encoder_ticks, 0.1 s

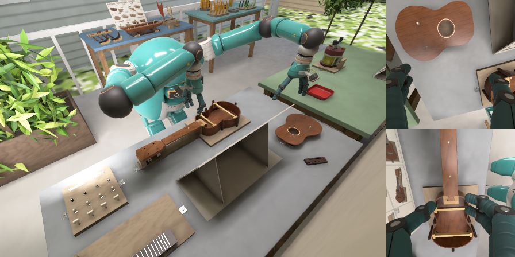R joints 124 54 -60 122 112 -99 -81, 360 -56 168, -2 1 -100, -100 -1 2, 48, tips 0 -33 145, 12 32 147, -12 32 147. L joints 133 80 -92 82 -68 94 -79, 562 323 176, -1 -5 -100, -33 -94 5, 126, tips 0 75 145, 12 -74 147, -12 -74 147. Torso joints 365. Base. Camera 876 -440 646, -59 43 -68, 61 79 -3
3454,2664,1362,3438,3324,924,1125,48,0,-33,145,12,32,147,-12,32,147,3556,2958,1000,2984,1274,3117,1153,126,0,75,145,12,-74,147,-12,-74,147,365,0,0,2048

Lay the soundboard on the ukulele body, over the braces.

3452,2664,1361,3438,3322,925,1124,48,0,-33,145,12,32,147,-12,33,147,3531,2911,998,2939,1271,3085,968,126,0,75,145,12,-74,147,-12,-74,147,366,0,0,2048
